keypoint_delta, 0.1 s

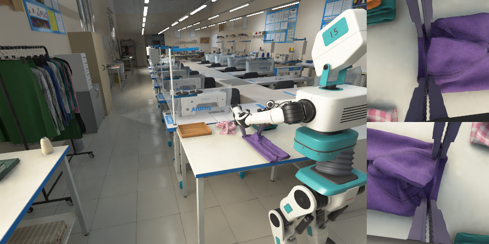R 581 724 1474, -28 96 -4, -20 -2 98, 6. L 463 724 1458, 35 93 8, 20 0 -98, 6. Base. Camera 743, -2 37 93, 100 5 0

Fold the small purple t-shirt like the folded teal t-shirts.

R501505500502500494500500502 L499505499501500495500500503 B500500500
